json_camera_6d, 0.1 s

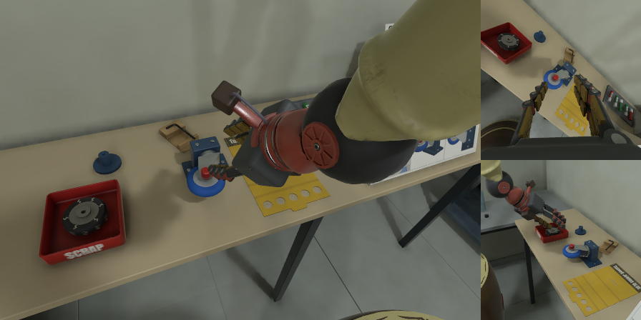R -21 -14 465, -40 3 92, 50 -83 25, 60. Base. Camera 562, 6 -69 -72
{"arm": {"position": [-0.021, -0.014, 0.465], "rotation": [-0.771, -0.552, -0.318, 0.495, -0.833, 0.246], "gripper": 0.060}, "base": [0.000, 0.000, 0.000]}

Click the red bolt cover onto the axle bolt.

{"done": true}
